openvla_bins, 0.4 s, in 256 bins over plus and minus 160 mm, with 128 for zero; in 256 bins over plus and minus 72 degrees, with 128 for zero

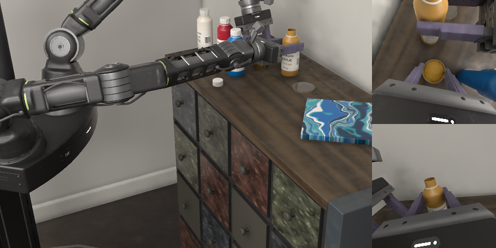R 321 -241 1785, 79 -20 58, 61 36 -71, 50. L 240 -210 1876, 23 95 18, -85 29 -44, 58. Camera 772, -4 -87 -49

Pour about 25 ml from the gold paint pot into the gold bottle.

127 125 127 128 128 128 111 128 128 128 128 128 128 128
